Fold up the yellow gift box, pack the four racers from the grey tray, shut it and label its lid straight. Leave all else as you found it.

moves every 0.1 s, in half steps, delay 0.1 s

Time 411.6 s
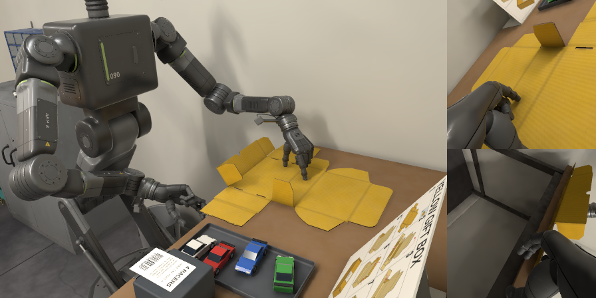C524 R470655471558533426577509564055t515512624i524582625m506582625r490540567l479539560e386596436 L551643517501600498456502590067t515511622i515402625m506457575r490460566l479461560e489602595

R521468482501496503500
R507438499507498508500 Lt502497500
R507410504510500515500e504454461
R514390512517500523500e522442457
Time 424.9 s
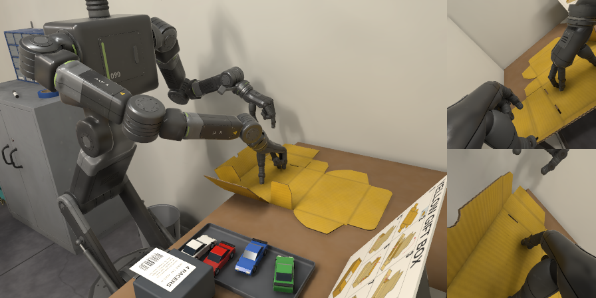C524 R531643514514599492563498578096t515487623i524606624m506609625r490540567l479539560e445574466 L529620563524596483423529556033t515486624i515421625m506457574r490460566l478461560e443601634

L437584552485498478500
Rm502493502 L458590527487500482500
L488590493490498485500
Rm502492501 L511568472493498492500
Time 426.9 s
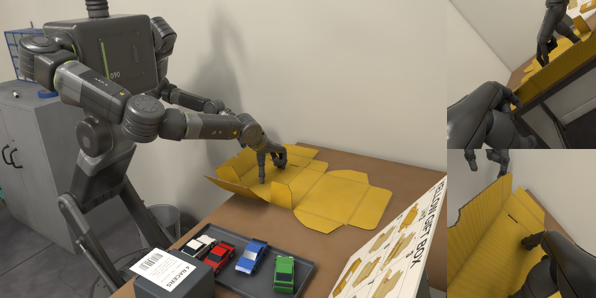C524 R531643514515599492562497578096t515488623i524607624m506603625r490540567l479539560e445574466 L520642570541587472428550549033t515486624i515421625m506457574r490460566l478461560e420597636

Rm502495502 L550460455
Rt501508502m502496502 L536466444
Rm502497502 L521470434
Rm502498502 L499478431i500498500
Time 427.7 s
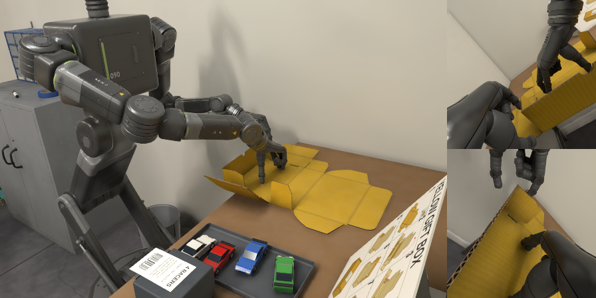C524 R532643514515599492562497578096t515489623i524606624m507603626r490540567l479539560e445574465 L528632551541587472428550549032t515486624i514421625m506457574r490460566l478461560e425610617

L440520480e458480518
Rt501506501m501502500 L446526490500500500500e455478516
Rt501505501 L454530497i500501500
Rm501503500 L470522500i500502500
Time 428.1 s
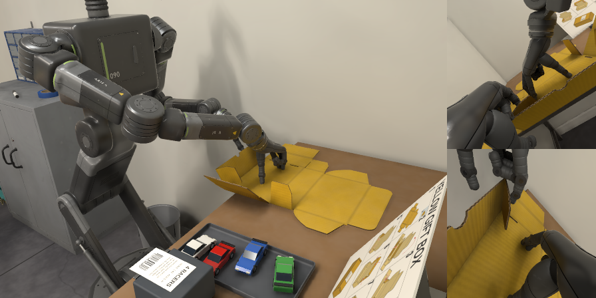C524 R531643514515599492562497578096t515490624i524606624m507603626r490540567l479539560e445574465 L516634546541587472428550549034t515486624i515418625m506457574r490460566l478461560e416608618

hold
Rt501505501m501504500 Li500503500
Rt501504501 Li501503500
Rm500505500 Li501504500
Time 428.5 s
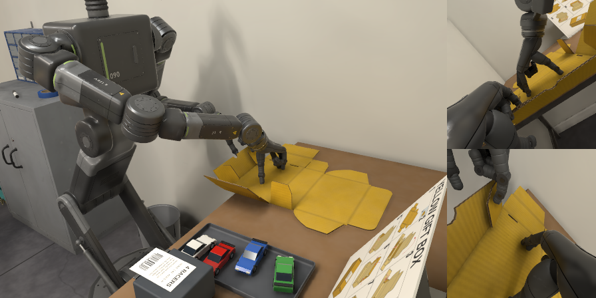C524 R531643514514599492562498578096t515489623i524606624m507604625r490540567l479539560e445574466 L511637546541587472428550549034t515486624i515419625m506457574r490460566l478461560e412606618

hold
Rt501503500
Rm500506500 Li500503500
L509490500t500496500i500501500
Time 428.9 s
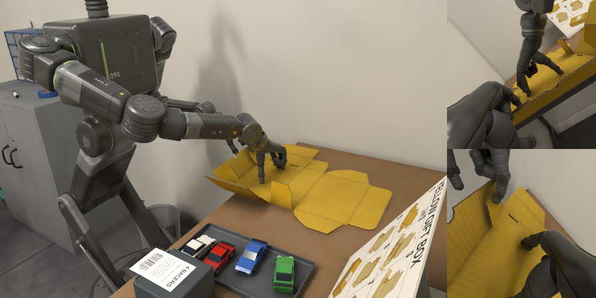C524 R531643514514599492562498578096t515489623i524606624m506604625r490540567l479539560e445574466 L511637546541587472428550549033t515486624i515420625m506457574r490460566l478461560e412606618

Rt502503501m501507500 L530466500504500505500t500490500i499500500
L545438505509500512500t500488500i500499500e575514521
Rm501507500 L546420512514500524500t500489500e606516527
L538420514521502532500t500500499i500503500
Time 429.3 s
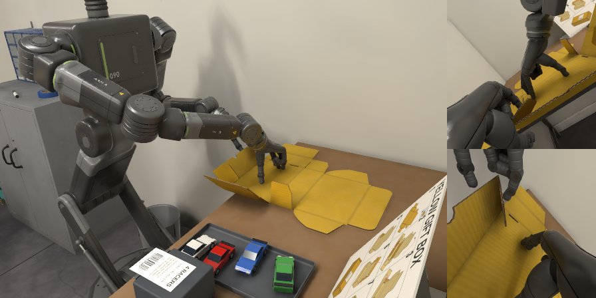C524 R531643514514599491562498578096t515489623i524606624m506606625r490540567l479539560e445574466 L515632546539588474427547550025t515478624i515421625m506457574r490460566l478461560e418608619

L543430501524506534500t501492498i501515498m500500498r500500498l500500499
L561444481528512532500t502480493i503527494m500500497r500500497l501500497
L584464460527516529500t500500501i500501500m500500501r499500500l501500500
L599476445528520527500t499504502i499496502m500500502r500500501
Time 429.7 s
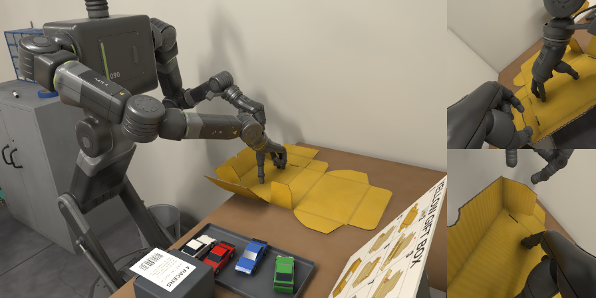C524 R531643514514599491562498578096t515489623i524606624m507608625r490540567l479539560e445574466 L523619548519597486422524558007t516467622i516435623m506457573r490460565l478461559e447610621

Ri499499500m500503500 L607482436528522524500t499507504i498495503l500500502
Rt503503500m500502500 L604482437527526522500i499502501e653456411
Rm500501500 L592486441521530516500t500499500i500505500
L576490450513536510500t500493498i500507498m500500499
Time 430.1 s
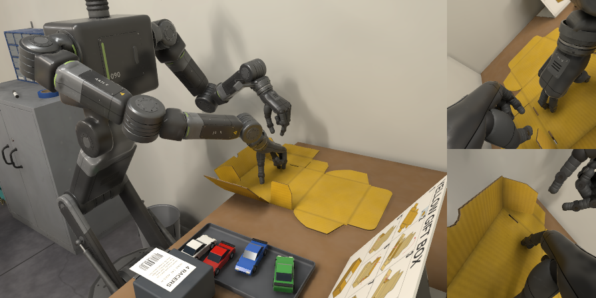C524 R531643514514599492562498578096t515488623i523606624m507609625r490540567l479539560e445574465 L541616538502600503429499570010t515470625i515433626m506457574r490460566l479461560e481604608

Rm499500501 L556498460508540502500t500500499i500503500m500499500
Rm499499501 L542502473502542497500t500501500
Ri500499500 L530506480498544495500
Rt502504501m499498501 L525506484497544494500t500502501
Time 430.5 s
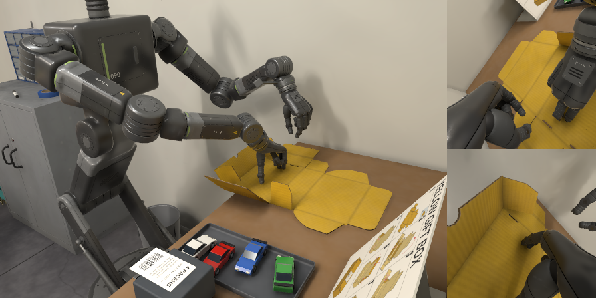C524 R531643514514599491562498579096t515488622i523606624m507609625r490540567l479539560e445574466 L552615530500599511449491585007t515468624i515436625m506456574r490460566l479461560e495596598

Ri501499500 L522508485496542491500
Rm499497501 L524508486496542491500m500501500
L521508487495542493500
Ri500498501m500497501 L520508488495542493500
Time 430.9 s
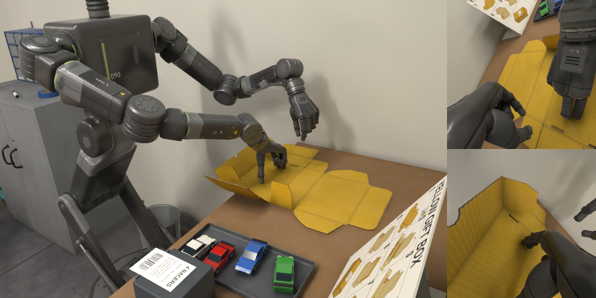C524 R531643514514599492562498579096t515488622i524605624m506609625r490540567l479539560e445574466 L557616528507599507474495597009t515470625i515436626m506456574r490460566l479461560e498593597

Ri500496501m500496501 L518508487495542493500
Ri500495502 L520508488496542491500
Ri500493502 L521508487496542491500
Ri500492502m499495502 L521508487498542492500
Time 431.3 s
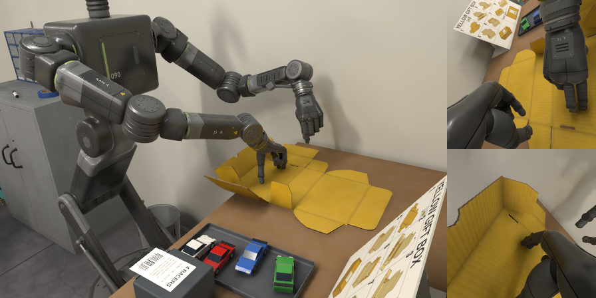C524 R532643514514599492562498579096t515487622i524605624m506608625r490540567l479539560e445574466 L561618526512599502498498600008t515470625i515437626m506457574r490460566l479461560e501590594

Ri500491502 L521508487497542494500
Ri500490503 L520508488497542494500
Ri500488503m500495501 L518508487495542493500
L518508487496542491500
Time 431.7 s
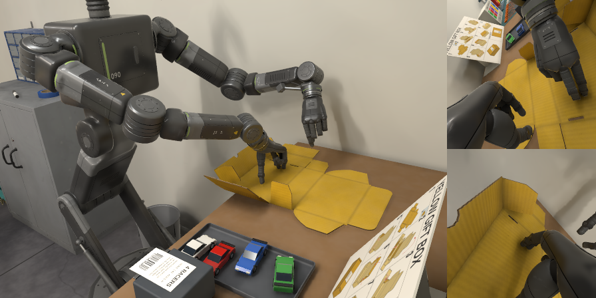C524 R532643515514599492562497579096t515487622i523603625m506607625r490540567l479539560e445574466 L565620523517598496525500597008t515470625i515437626m506457574r490460566l479461560e506586589

L520508488496542491500
L519506490497538494500
L511502492497524496500
hold
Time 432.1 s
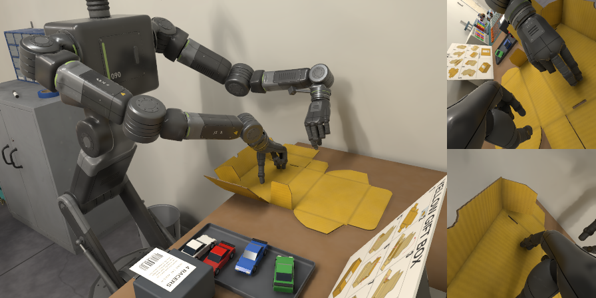C524 R532643515514599492562497579096t515487622i523602625m506606626r490540567l479539560e445574466 L570622521520597487553500585008t515470625i515437626m506457574r490460566l479461560e510580582

Rm500497501
hold
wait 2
L497498501
hold
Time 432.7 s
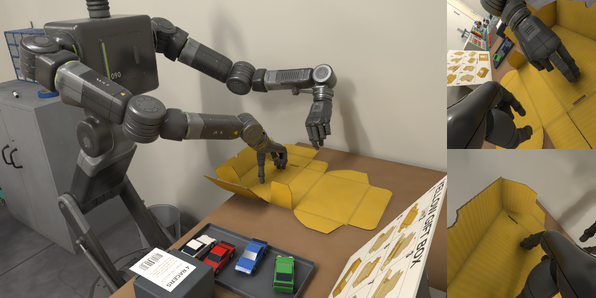C524 R532643515514599492562497579096t515487622i523602625m506606626r490540567l479539560e445574466 L570622520520597486557500582008t515470625i515437626m506457574r490460566l479461560e511579580

Rm500498500
hold
L498500499
hold
hold
